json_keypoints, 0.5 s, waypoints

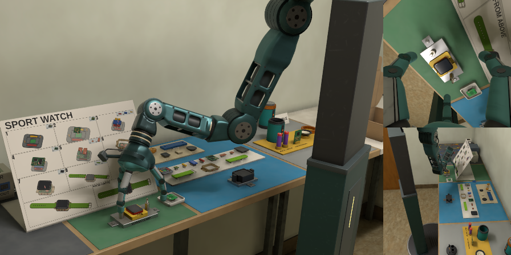R 328 356 63, 5 0 -100, 18 -98 1, 137, tips 0 -75 153, 67 39 153, -67 39 153. Base. Camera -474 1323 694, 51 -80 -32, -83 -56 5
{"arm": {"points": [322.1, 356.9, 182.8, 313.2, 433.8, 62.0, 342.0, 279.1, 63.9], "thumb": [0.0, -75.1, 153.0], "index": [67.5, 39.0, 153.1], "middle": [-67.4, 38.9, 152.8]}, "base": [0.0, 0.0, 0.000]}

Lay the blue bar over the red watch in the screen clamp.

{"arm": {"points": [296.8, 290.4, 191.8, 306.0, 341.6, 67.5, 382.4, 249.8, 96.0], "thumb": [0.0, -63.2, 153.1], "index": [49.9, 29.0, 153.0], "middle": [-47.9, 27.4, 152.7]}}
